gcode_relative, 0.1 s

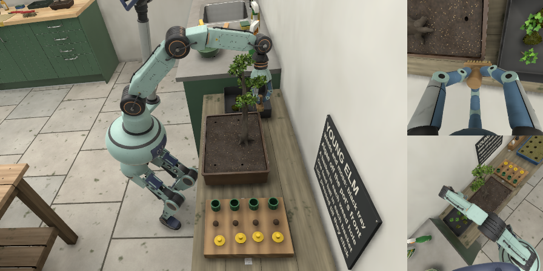R 523 222 168, 5 -21 -98, 12 97 -20, 20, tips 0 -17 146, 16 9 146, -16 9 147. Base. Camera 812 -765 911, -39 62 -68, 89 43 -12

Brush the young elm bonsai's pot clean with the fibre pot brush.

G91 G1 X0.0 Y0.0 Z0.0 A0.0 B0.0 C0.0 S5.1
M100 (base) -24.7 -11.2 0.0
